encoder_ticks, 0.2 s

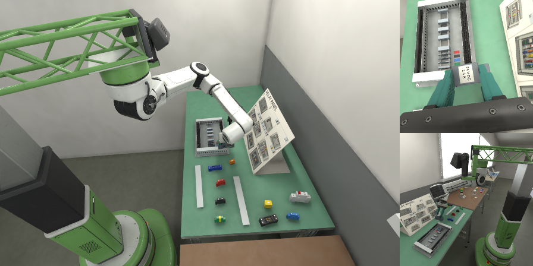R joints -39 82 119 113 -52 -103 27, 704 48 132, 20 60 -77, 95 -31 0, 44. Torso joints 533. Base. Camera 336 -599 877, 24 69 -68, 91 -40 -9
1600,2976,3398,3334,1461,879,2354,44,533,0,0,2048

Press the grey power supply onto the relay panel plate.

1523,3016,3436,3344,1487,950,2403,35,534,0,0,2048
